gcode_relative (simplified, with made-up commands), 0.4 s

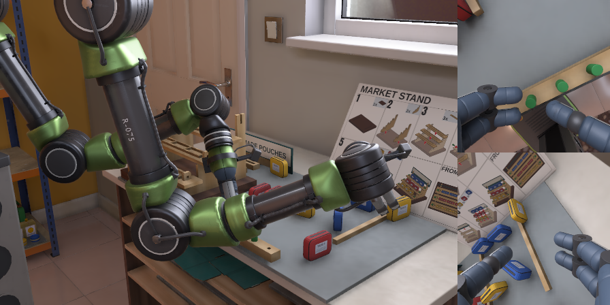R 477 -516 1009, 73 1 -68, -48 -70 -53, 45, tips 0 -32 146, 12 30 147, -12 30 147. L 368 -227 932, 16 -8 -98, -71 -70 -6, 23, tips 0 20 129, 12 -19 131, -12 -19 131. Base. Camera -421 -873 1419, 73 60 -33, 63 -78 -3

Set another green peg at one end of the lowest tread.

T1 G91 G1 X0.0 Y0.0 Z0.0 A0.0 B0.0 C0.0 S44.7
T2 G91 G1 X-0.1 Y1.0 Z0.5 A0.4 B0.2 C0.2 S23.1
